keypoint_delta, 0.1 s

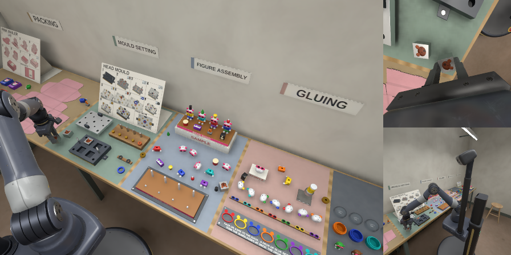R -716 883 729, 0 100 0, 19 0 -98, 36. Base. Camera 1736, 0 74 67, 100 0 0

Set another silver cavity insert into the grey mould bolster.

R516458498502499462500500536
